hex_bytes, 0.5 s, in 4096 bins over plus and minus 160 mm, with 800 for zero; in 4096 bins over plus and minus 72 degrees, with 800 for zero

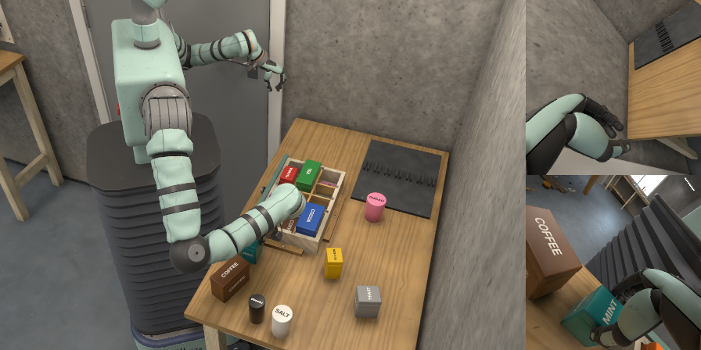R -24 1073 903, 0 100 0, -93 0 37, 42, tips 13 10 104, 18 65 105, 4 65 105. L 47 949 1479, 0 100 0, -97 0 -25, 13, tips 13 -26 105, 18 -52 106, 3 -52 105. Base. Camera 1136, 0 68 74, 100 -1 0

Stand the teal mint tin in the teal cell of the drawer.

80C7FD734800800800AB78038317F68017D27FB8017D97FB800800800800800800D4E800800800800800800800800800800800800
